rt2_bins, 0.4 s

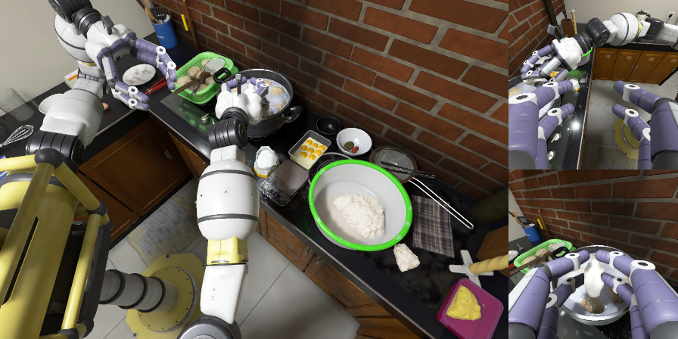R 675 541 291, 24 92 -32, 96 -26 -4, 10, tips 29 -19 233, 29 17 233, -29 29 234, -29 -25 234. L 379 470 397, 58 -58 -57, -71 -71 0, 90, tips 30 58 234, 29 -57 234, -29 -58 234, -29 58 234. Camera 647 -190 892, 1 53 -85, 99 -12 -7

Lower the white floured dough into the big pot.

0 131 147 86 113 126 128 242 128 128 128 128 128 128 128 128 128 128 128 128 128 128 128 128 128 128 141 128 128 128 128 128 128 128 128 128 128 128 128
